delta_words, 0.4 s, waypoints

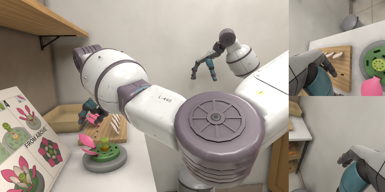R 353 129 1072, 1 100 0, -66 0 75, 119, tips 21 -14 152, 30 130 154, 6 130 155. L -217 235 657, -54 84 2, -54 -32 -78, 33, tips 21 -22 153, 22 -95 155, 9 -55 93. Base. Camera 1151, -1 21 98, 100 2 0

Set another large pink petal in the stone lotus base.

R right 0t500500500 L left 29 down 8 away 162 tipaway 2 ccw 15 tipright 5t500500500i500500500m500500500 B500500500
